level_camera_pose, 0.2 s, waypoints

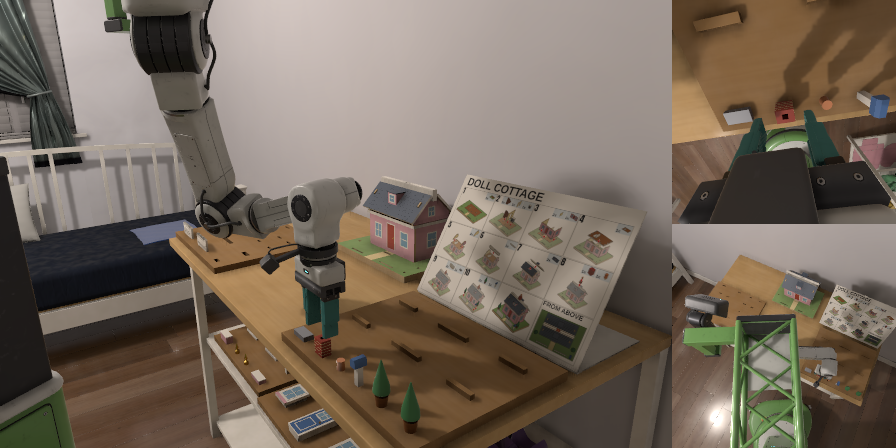R -41 435 825, 0 100 1, 53 0 -85, 50. Base. Camera 1314, -1 29 96, 100 3 0
R490609456500600501553500415050 B500500500

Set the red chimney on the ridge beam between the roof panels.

R490610456500600500553500415050
